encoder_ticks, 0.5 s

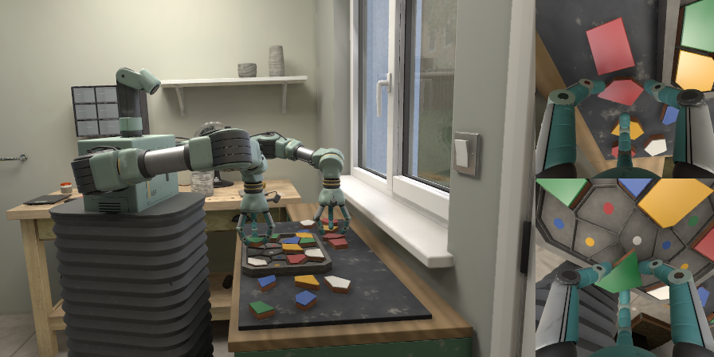R joints 100 5 -103 107 -111 90 -35, 392 52 77, 0 0 -100, 31 -95 1, 44, tips 0 -29 147, 26 14 146, -27 15 146. L joints 95 30 -107 65 -107 93 -139, 620 252 54, 0 -1 -100, -81 -59 1, 63, tips 0 40 147, 34 -20 147, -34 -20 147. Torso joints 332. Base. Camera 677 -1081 456, -20 97 -16, 98 20 -4
3183,2106,875,3264,782,3077,1654,44,0,-29,147,26,14,146,-27,15,146,3128,2391,825,2786,827,3110,470,63,0,40,147,34,-20,147,-34,-20,147,332,0,0,2048

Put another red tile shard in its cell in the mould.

3216,2059,840,3247,837,3020,1179,29,0,-18,143,15,6,141,-14,6,141,3122,2391,824,2780,824,3105,479,63,0,40,147,34,-20,147,-34,-20,147,332,0,0,2048
